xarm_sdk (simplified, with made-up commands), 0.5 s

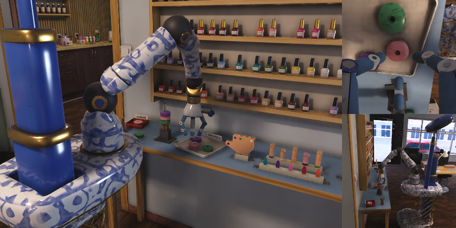R 493 -112 67, -2 0 -100, -84 54 1, 54, tips 0 -35 147, 30 17 147, -30 17 147. Base. Camera -602 -709 563, 80 52 -31, 55 -84 0
arm.set_servo_cartesian([492.5, -112.1, 66.8, 179.2, -0.5, -122.3])
arm.set_gripper_position(320)
arm.move_thumb(0.0, -34.6, 146.5)
arm.move_index(30.1, 17.2, 146.6)
arm.move_middle(-30.4, 17.4, 146.5)
base.move(0.0, 0.0, 0.0)

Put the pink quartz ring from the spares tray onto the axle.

arm.set_servo_cartesian([494.4, -118.9, 51.7, 179.4, -0.4, -122.4])
arm.set_gripper_position(388)
arm.move_thumb(0.0, -40.6, 146.5)
arm.move_index(35.1, 20.2, 146.6)
arm.move_middle(-35.4, 20.4, 146.5)
base.move(-0.1, -0.1, 0.0)
